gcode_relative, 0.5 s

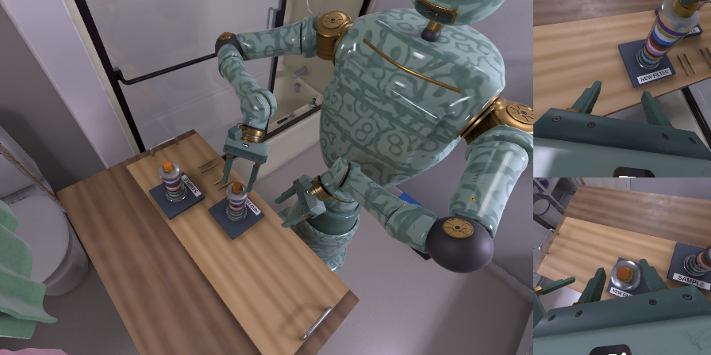R 483 -129 1029, 58 34 -74, 50 -87 -1, 60. L 401 -14 939, 60 -32 -74, -49 -87 -2, 71. Base. Camera 734 177 1597, -46 -38 -80, -74 67 11

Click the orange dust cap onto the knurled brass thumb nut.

T1 G91 G1 X-40.7 Y-44.9 Z-20.3
